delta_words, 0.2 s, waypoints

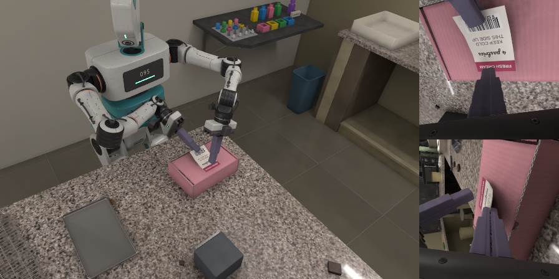R 4 942 980, 71 43 -56, -29 90 32, 0. L 69 930 912, -16 93 -34, 76 33 56, 0. Base. Camera 1044, 4 67 74, 100 -6 0

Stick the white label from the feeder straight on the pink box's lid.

R down 1 close 1 L left 2 down 15 near 4 tipaway 0 B500500500
